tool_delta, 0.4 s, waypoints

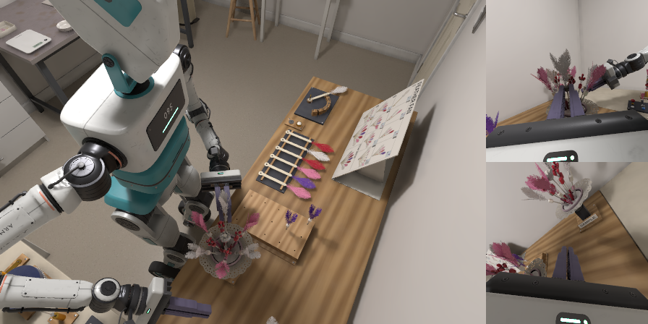R -107 870 128, 87 50 -6, -46 75 -48, 4. L -58 799 365, 14 -13 -98, -99 -7 -14, 11. Base. Camera 1006, -1 82 58, 100 1 0

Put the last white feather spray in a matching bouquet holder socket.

R500500500500500500503 L491500503500500500497 B500500500
